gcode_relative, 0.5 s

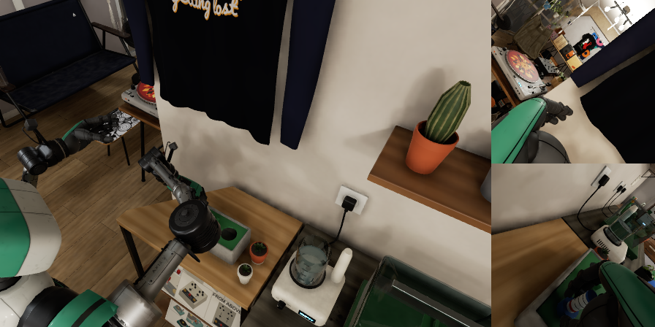R 561 -111 94, 0 -7 -100, 18 -98 7, 22, tips 14 29 124, 24 65 125, 6 66 126, -10 43 56, -22 42 50. L 533 142 341, 60 -80 1, -79 -60 9, 96, tips 15 12 123, 21 -106 124, 4 -106 125, -13 -107 122, -28 -104 102. Base. Camera -16 -542 989, 65 29 -70, 44 -90 4

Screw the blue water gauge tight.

T1 G91 G1 X-1.3 Y0.2 Z-0.3 A-0.1 B-0.3 C4.6 S26.8
T1 M100 (thumb) -2.3 -16.5 3.8
T1 M100 (index) 1.6 9.7 2.1
T1 M100 (middle) -0.1 10.5 2.6
